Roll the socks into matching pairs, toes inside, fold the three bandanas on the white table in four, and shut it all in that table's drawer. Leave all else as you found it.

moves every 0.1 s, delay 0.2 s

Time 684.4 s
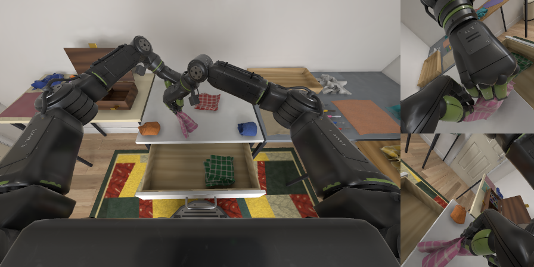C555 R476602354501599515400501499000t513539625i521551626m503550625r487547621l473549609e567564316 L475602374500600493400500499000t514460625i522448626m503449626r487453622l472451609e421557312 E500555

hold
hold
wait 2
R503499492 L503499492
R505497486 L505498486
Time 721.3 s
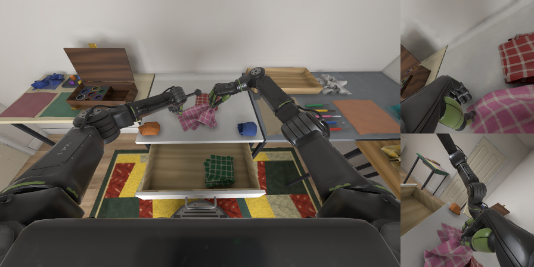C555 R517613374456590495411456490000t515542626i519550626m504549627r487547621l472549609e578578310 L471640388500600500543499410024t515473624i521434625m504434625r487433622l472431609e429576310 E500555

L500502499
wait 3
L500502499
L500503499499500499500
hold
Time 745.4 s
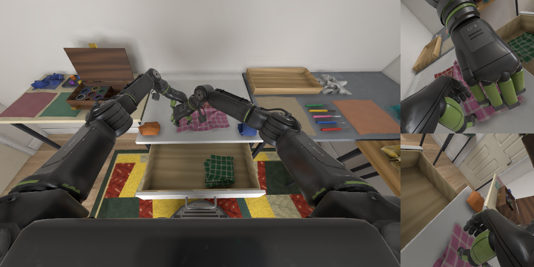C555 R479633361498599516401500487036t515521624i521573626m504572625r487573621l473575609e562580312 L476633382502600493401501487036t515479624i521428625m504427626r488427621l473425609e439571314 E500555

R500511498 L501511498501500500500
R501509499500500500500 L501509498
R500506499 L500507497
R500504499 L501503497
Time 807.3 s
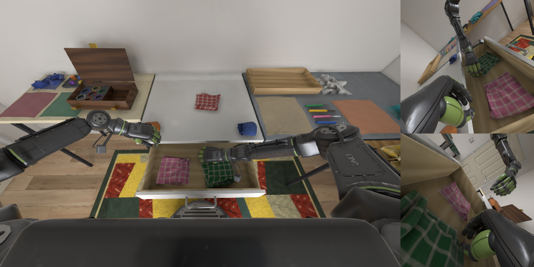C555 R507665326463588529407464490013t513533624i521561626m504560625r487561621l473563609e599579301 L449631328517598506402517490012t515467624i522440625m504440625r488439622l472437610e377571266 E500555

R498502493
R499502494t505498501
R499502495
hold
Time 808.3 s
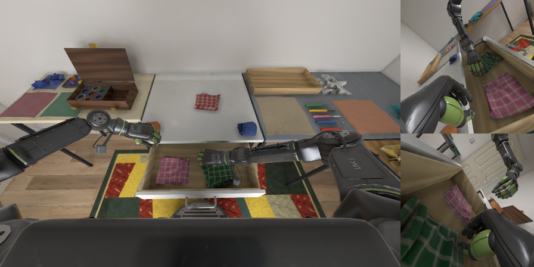C555 R506665322463588530407464490013t516533625i521561626m504560625r487561621l473563609e601582298 L449631328517598506402517490012t515467624i522440625m504440625r488439622l472437610e377571266 E500555

R500488497t499500500
R500483497t497501500
R500478496t496501500
R501481496
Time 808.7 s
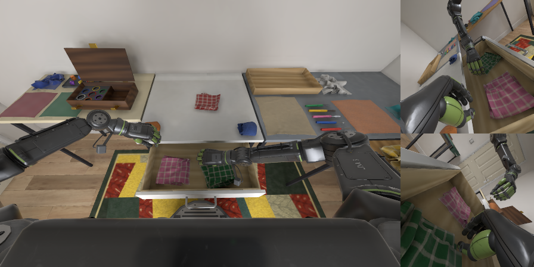C555 R505661321463588529407464491014t518532625i521561626m504560625r487561621l473563609e603581297 L449631328517598506402517491012t515467624i522440625m504440625r488439622l472437610e377571266 E500555

R500491497
hold
R500501499
hold
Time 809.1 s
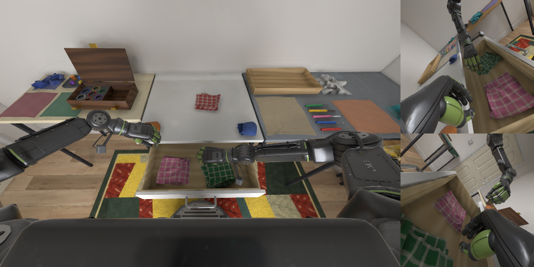C555 R505655320463588529407464491013t515533625i521561626m504560625r487561621l473563609e606579295 L449631328517598506402517490012t515467624i522440625m504440625r488439622l472437610e377571266 E500555

R502495499499501500500t500489500i500511500m500512500r500510500l500510500 L501499500500499499500t500513500i499487500m500488500r500488500l501491500
R504486499498503501500t500477500i500519500m500523500r500523500l499521501 L502495500500497498500t500525500i499476500m500480500r500480500l500480500
R507479499498505501500t500468500i500530500m500529500r500531500l498528499 L504493501500495497500t500532500i499473501m500468500r500472501l500472498
R508477499498505501500i500524500m500521500l499522497 L505493501499494497500i500477500
R508477499498505502500m500513499r500513500l501512497 L506493503499493497500r500485499
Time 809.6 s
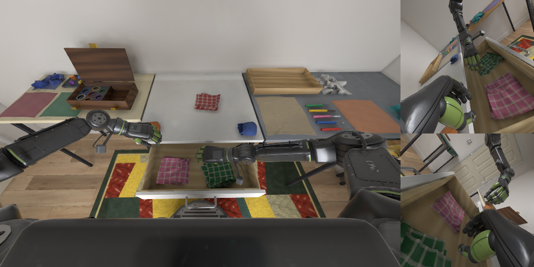C555 R506652320463588529407463493032t515523625i521570626m504571626r487571622l472573610e608578294 L449630329518598506402519489033t515477624i521429625m504429625r488429622l473428610e377570265 E500555

R507477500497506502500r500504500 L506492505500493497500
R508477500496507501500m500503500 L507492506500493497500l500498499
R509477500497507501500 L508492507500493496500i500499500
R511479501497507502500 L510492509500492495500
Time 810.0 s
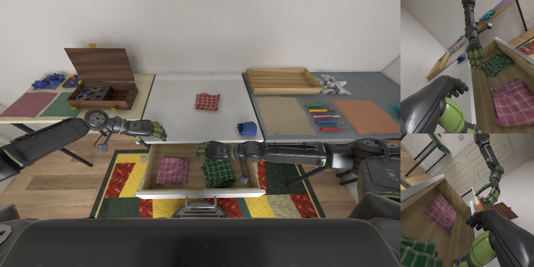C555 R509642320464589528408461502079t515499625i521594626m504593625r487595622l472595607e615578287 L451626330522597507405523479079t515500624i521407626m504406625r488406622l472407608e376570265 E500555

R511480502497508504500 L511492510500491495500
R513481507497509505500 L513492514500490495500l501500501
R515481515497510505500 L516491519501489494500
R517481524497510506500 L520491525501488493500l500499500
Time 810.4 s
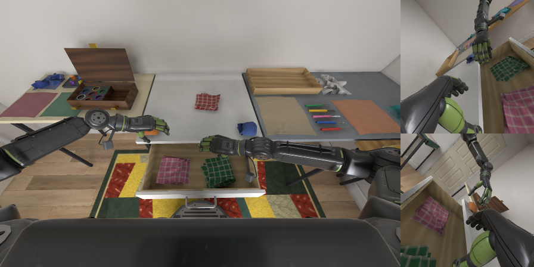C555 R513632321464589528410459514081t515499625i521594626m504595625r487595622l472595607e620578279 L455622335527596510410529468080t515501624i521406625m504406625r488405621l472406607e376570265 E500555

R518481532497511507500 L523491530501488492500e510504519
R517483538497512507500 L524492534501487492500
R515485542497512507500 L525492536502487493500
R512489543497512507500 L525495535502487493500
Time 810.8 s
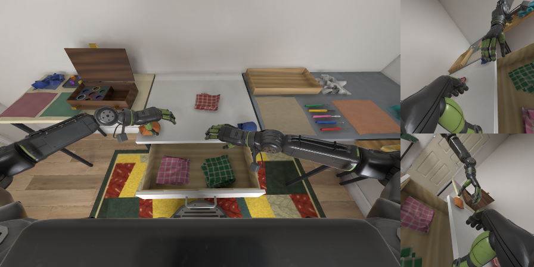C555 R520624331461587529417453530081t515499625i521594626m504595625r487595622l472595607e624573277 L464618346535593515420538453080t515501624i521406625m504406625r488405621l473406607e380573272 E500555

R507494541498511506500 L523497534502487492500
R503497540499511507500 L521500532502489493500
R501498541499511507500 L520500532503490494500
R501499541499511506500 L519502531503491494500
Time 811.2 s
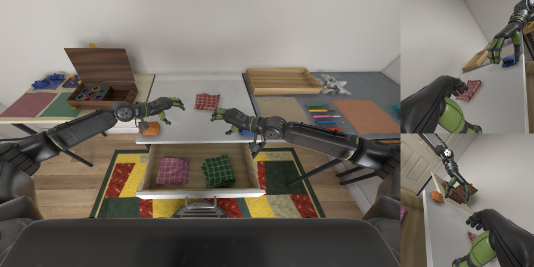C555 R524619349457585532429447546081t515499625i521594626m504595625r487595622l472595607e622572280 L474616361541588524435546440080t515501624i521406625m504406625r488405621l472405607e387575282 E500555

R501499541500511506500 L518502530503491494500
R501500541500510506500 L517502530503491494500
R500500540500510506500 L516503529503491495500
R500500539501510506500 L515504528503491495500
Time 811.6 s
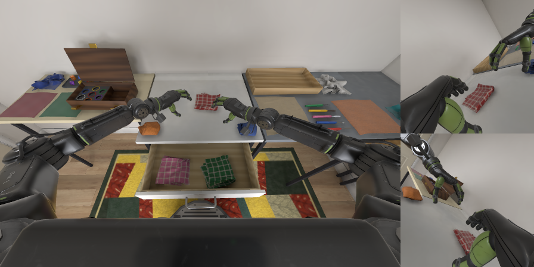C555 R525617367455581537443441557081t515499625i521594626m504595625r487595622l472595607e615580285 L483616375545583533448554434080t515501624i521406625m504406625r488405621l472405607e397583289 E500555

R500502536500509506500 L514504527503491495500
R500501534500509506500 L513503527502492495500
R500500531501508505500 L513503525502493496500
R499503528501507504500 L512504524503494497500
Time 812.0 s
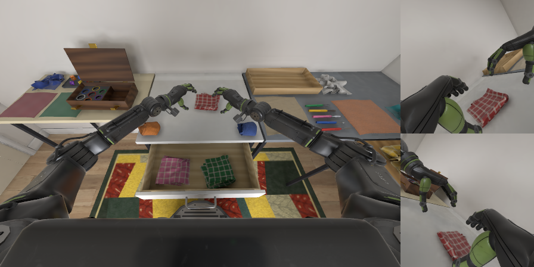C555 R524617385453577543457437565081t515499625i521594626m504595625r487595622l472595607e606585291 L490616388547578542462560430080t515501624i521406625m504406625r488405621l472405607e410593293 E500555

R498503526501506504500 L511506523503494497500
R497506524501506503500 L510507522502494497500
R497508522501505503500 L510509520502495498500
R495511520501505503500 L509509519503496498500
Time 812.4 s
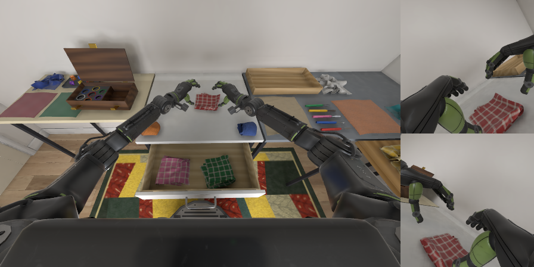C555 R524618398452573548468434569081t515499625i521594626m504595625r487595622l472595607e597587297 L496618400547574548472564429080t515501624i521406625m504406625r488405621l472405607e423596297 E500555

R495510519501505503500 L508510519503496498500
R495512517501504502500 L508511518502496498500
R496510517501504502500 L508510517501496498500
R496507513501503502500 L505507513501497498500
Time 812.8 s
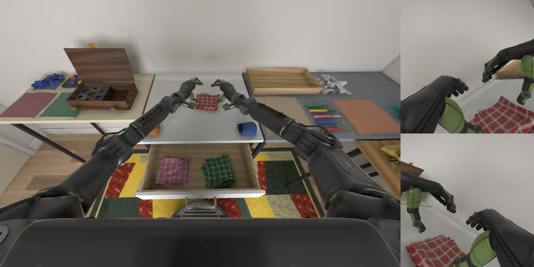C555 R522622407452571552477433570081t515499625i521594626m504595625r487595622l472595607e588587302 L500622409546571553478567429080t515501624i521406625m504406625r488405621l472405607e434595301 E500555

R497503505501502501500
hold
R500501497 L500500498
hold
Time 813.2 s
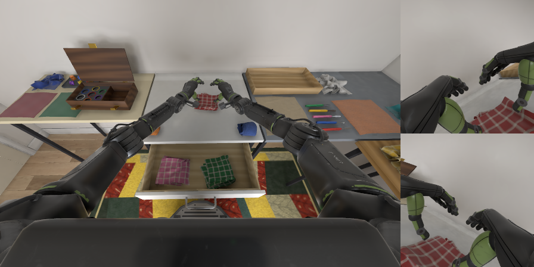C555 R520625413452569555481431570081t515499625i521594626m504595625r487595622l472595607e580585306 L502625414546569556483569429080t515501624i521406625m504406625r488405621l472405607e442590305 E500555

hold
R499507499500500499500 L499507499
R499513499 L499513500
R499513499 L499514500
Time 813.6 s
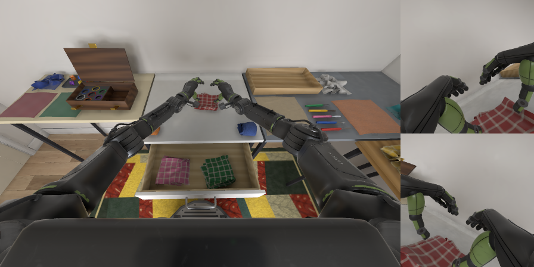C555 R521625413453569555481431570081t515499625i521594626m504595625r487595622l472595607e580585306 L502625415546569556483569430080t515501624i521406625m504406625r488405621l472405607e442590306 E500555

R500511499 L500510499
R500508498 L499507498
R500505498 L500505498
hold
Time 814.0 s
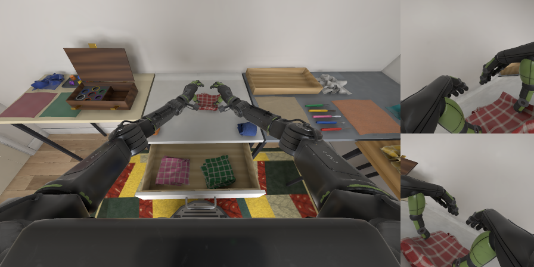C555 R520630413453569555481431570081t515499625i521594626m504595625r487595622l472595607e577586307 L502630415546569556483569429080t515501624i521406625m504406625r488405621l472405607e447588307 E500555

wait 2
L499500498
hold
R498500498 L498499497
hold
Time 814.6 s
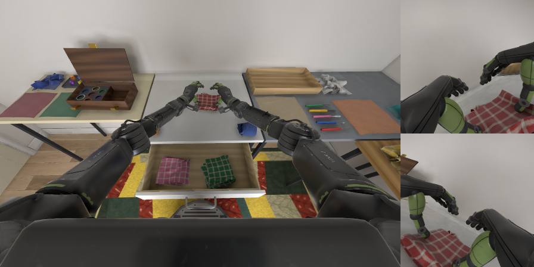C555 R521631413453569555481431570081t515499625i521594626m504595625r487595622l472595607e576586307 L502631415546569556483569429080t515501624i521406625m504406625r488405621l472405607e448588307 E500555

L498500498
hold
hold
hold
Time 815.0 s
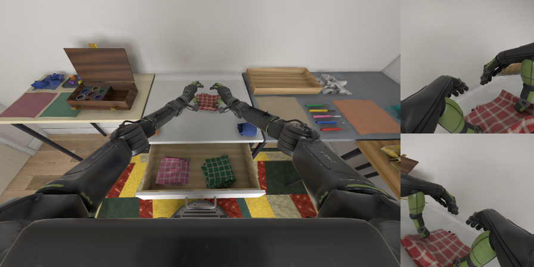C555 R520631413453569555481431570081t515499625i521594626m504595625r487595622l472595607e576586307 L501631415546569556483569429080t515501624i521406625m504406625r488405621l472405607e447588307 E500555

R499501498
L499501498
R498502498 L499502498
R499502498 L500502498
R499502498
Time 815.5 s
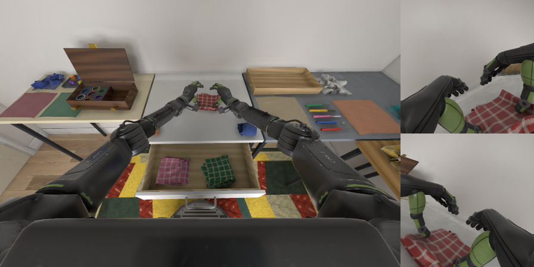C555 R520632413453569555481431570081t515499625i521594626m504595625r487595622l472595607e576586307 L501631415546569556483569429080t515501624i521406625m504406625r488405621l472405607e447588307 E500555

R499502498 L499502498
hold
R499502498
Rt500499499
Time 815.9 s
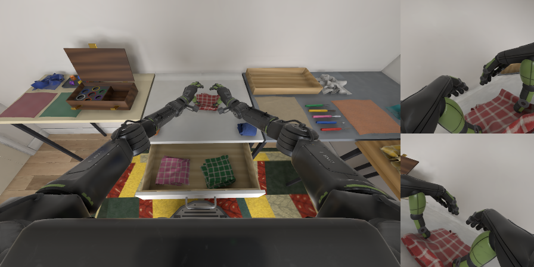C555 R520632413453569555481431570079t515500625i521594626m504595625r487595622l472595607e576586307 L501632415546569556483569430080t515501624i521406625m504406625r488405621l472405607e448588307 E500555

Rt500498499
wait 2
R499502499t499497500 L500501498
Rt499496500 L500502498
L500502498
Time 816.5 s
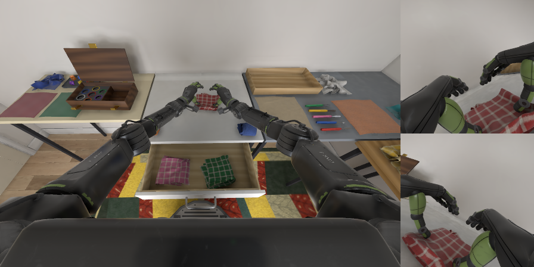C555 R520632412453569555481431570079t515501624i521594626m504595625r487595622l472595607e576587307 L501632415546569556483569429080t515501624i521406625m504406625r488405621l472405607e449588307 E500555

L500502499
Rt499495499
hold
Lt500501500
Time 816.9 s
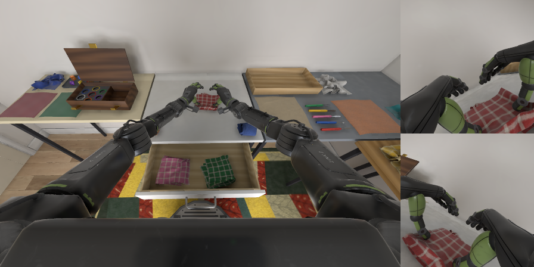C555 R520632413453569555481431570079t515501625i521594626m504595625r487595622l472595607e575586307 L502633415546569556483569429079t515500624i521406625m504406625r488405621l472405607e450588307 E500555

Rt500494499 L500501498
Lt500502500
hold
hold
R500503496t500494499 L500501496t500503500
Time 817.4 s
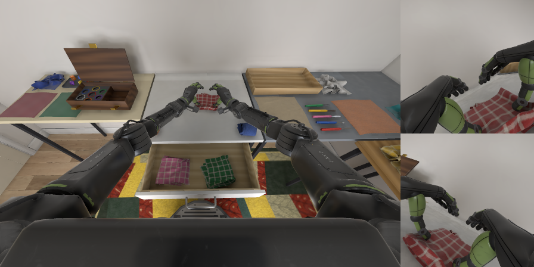C555 R520632413453569555481431570079t515500624i521594626m504595625r487595622l472595607e575586307 L502633415546569556483569429079t515499624i521406625m504406625r488405621l472405607e450588307 E500555

R501503493 L501502493
R501502491t500493499 L501502491
R501502490t499493499 L501501490
R502503488 L502501488t500505499
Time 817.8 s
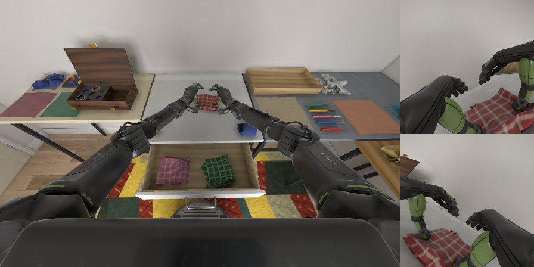C555 R520632411453569555481431570079t515500624i521594626m504595625r487595622l472595607e577587306 L502633414546569556483569429078t515498625i521406625m504406625r488405621l472405607e448589306 E500555

R502503487 L502501487
R502503485 L502501485t500506499
R503503483 L502501483
R504503481t499493499 L503501481
